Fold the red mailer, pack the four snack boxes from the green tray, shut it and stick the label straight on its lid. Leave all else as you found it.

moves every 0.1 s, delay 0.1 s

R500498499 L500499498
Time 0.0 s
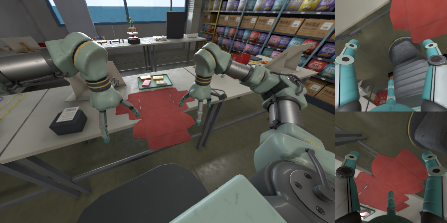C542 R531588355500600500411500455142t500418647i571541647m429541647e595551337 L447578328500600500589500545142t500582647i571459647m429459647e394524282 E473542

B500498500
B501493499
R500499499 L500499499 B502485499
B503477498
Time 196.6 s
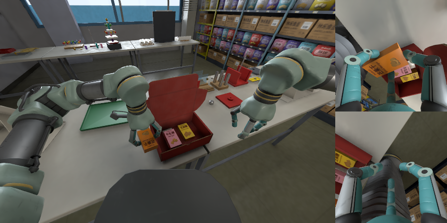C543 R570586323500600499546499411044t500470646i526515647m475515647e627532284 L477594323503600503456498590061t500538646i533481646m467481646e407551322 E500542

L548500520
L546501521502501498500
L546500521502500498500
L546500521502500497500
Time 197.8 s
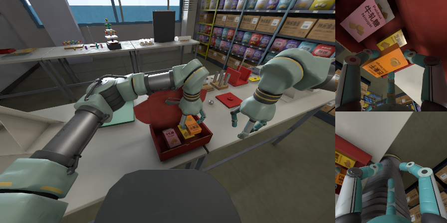C543 R570586323500600500546500411044t500470646i526515647m475515647e627532284 L522596343509599508463496593061t500538646i533481646m467481646e448549329 E500542

hold
L500505499
L499517499
L499526498e501523500
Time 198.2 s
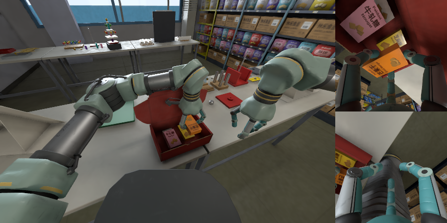C543 R570586323500600500546500411044t500470646i526515647m475515647e627532284 L522596344509599508463496593061t500538646i533481646m467481646e448550329 E500542

L498528499e499527499
L499524499e501521499
L499519499e501515499
L499516499
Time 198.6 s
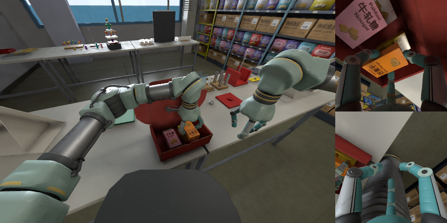C543 R570586323500600500546500411044t500470646i526515647m475515647e627532284 L522607344509599508463496593061t500538646i533481646m467481646e448559329 E500542

L499511499
L499507499t500496499i493503499m507503499
Lt500501500i499500500m501500500
Lt500502500i501499500m499499500
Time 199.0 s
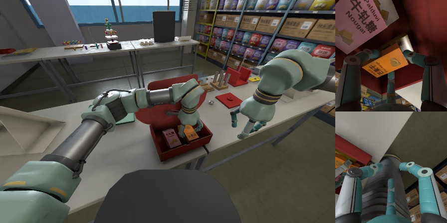C543 R570586323500600500546500411044t500470646i526515647m475515647e627532284 L522612344509599508463496593061t500538646i533481646m466481646e448562328 E500542

Lt500503500i502499500m498499500
Lt500503500i503498500m497498500
Lt500503500i503498500m497498500
hold
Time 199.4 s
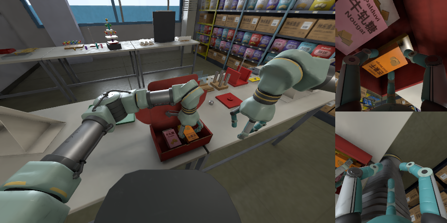C543 R570586323500600500546500411044t500470646i526515647m475515647e627532284 L522612344509599508463496593068t500542646i536479647m464479646e448562328 E500542

Lt500502500i502499500m498499500
L499493499
L499482499
L499469498
L498458495t500501501
